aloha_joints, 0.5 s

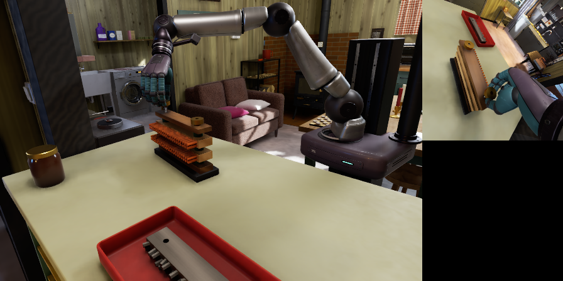R joints 46 39 12 53 29 83 -82, 569 -280 1127, 0 0 -100, 74 67 0, 25, tips 15 28 123, 22 68 125, 4 67 124, -12 63 122, -28 66 109. Torso joints 655. Base. Camera 916 449 1294, -54 -77 -35, -81 59 -4
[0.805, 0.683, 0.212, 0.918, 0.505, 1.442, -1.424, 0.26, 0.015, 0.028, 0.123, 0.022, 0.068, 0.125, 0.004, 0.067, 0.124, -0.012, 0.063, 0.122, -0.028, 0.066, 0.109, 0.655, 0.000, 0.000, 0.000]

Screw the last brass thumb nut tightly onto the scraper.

[0.807, 0.686, 0.212, 0.927, 0.506, 1.432, -1.433, 0.10, 0.018, 0.044, 0.119, 0.021, 0.056, 0.122, 0.005, 0.063, 0.123, -0.012, 0.063, 0.122, -0.028, 0.066, 0.109, 0.655, 0.000, 0.000, -0.001]
